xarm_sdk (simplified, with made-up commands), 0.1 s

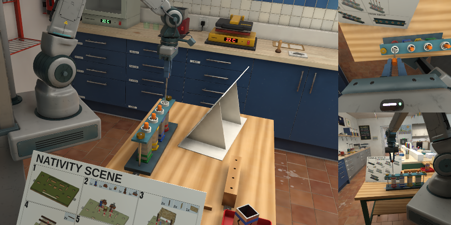R 477 -81 273, 1 0 -100, -77 -64 -1, 14. Base. Camera -243 -1072 714, 54 71 -45, 82 -57 8
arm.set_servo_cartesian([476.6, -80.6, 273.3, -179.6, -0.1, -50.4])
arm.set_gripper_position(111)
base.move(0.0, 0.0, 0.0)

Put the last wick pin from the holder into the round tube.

arm.set_servo_cartesian([476.6, -80.5, 244.3, -179.6, -0.1, -50.4])
arm.set_gripper_position(36)
